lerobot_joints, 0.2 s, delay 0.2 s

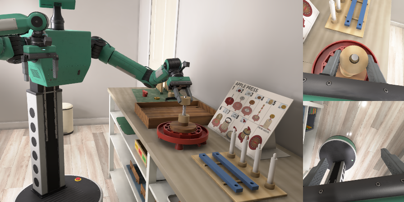R joints 119 67 -101 120 -72 98 -127, 463 -329 321, 0 0 -100, 0 -100 0, 110. L joints 57 33 -42 87 -128 66 8, 796 203 206, 65 -33 -68, -45 -89 1, 50. Torso joints 690. Base. Camera 1496 -883 530, -62 74 -26, 76 65 5
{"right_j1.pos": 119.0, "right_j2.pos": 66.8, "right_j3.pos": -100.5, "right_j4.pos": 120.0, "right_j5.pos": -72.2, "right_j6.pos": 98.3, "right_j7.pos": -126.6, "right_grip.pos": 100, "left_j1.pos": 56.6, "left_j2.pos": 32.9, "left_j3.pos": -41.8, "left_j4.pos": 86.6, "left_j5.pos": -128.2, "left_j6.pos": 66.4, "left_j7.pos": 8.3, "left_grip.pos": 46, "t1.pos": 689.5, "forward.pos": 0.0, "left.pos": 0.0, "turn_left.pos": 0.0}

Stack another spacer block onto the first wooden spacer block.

{"right_j1.pos": 119.0, "right_j2.pos": 66.8, "right_j3.pos": -100.5, "right_j4.pos": 120.0, "right_j5.pos": -72.2, "right_j6.pos": 98.3, "right_j7.pos": -126.6, "right_grip.pos": 100, "left_j1.pos": 52.9, "left_j2.pos": 32.8, "left_j3.pos": -42.7, "left_j4.pos": 85.2, "left_j5.pos": -129.9, "left_j6.pos": 61.7, "left_j7.pos": 7.4, "left_grip.pos": 37, "t1.pos": 689.6, "forward.pos": 0.0, "left.pos": 0.0, "turn_left.pos": 0.0}
